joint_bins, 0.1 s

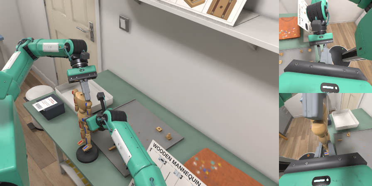R joints 93 20 -90 112 -64 37 -29, 405 171 1053, -27 79 -55, 94 33 1, 17. L joints 98 70 -70 129 -49 68 -29, 404 173 1163, 0 -72 -69, -100 1 -2, 0. Torso joints 593. Base. Camera 247 -639 1795, 34 73 -60, 92 -39 5

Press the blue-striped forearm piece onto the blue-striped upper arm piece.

127 128 127 128 127 127 128 0 129 127 129 127 129 129 129 0 128 128 128 128
